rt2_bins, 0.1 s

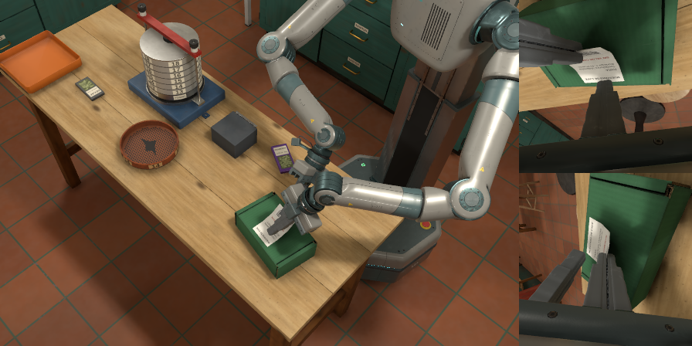R 670 102 121, 68 16 -71, -73 1 -69, 0. L 736 127 121, 39 -32 -86, 16 95 -28, 0. Base. Camera 1237 700 1420, -36 -47 -80, -81 59 2

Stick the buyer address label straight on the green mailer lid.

0 128 128 127 128 128 128 255 128 127 122 128 128 128 255 128 128 128
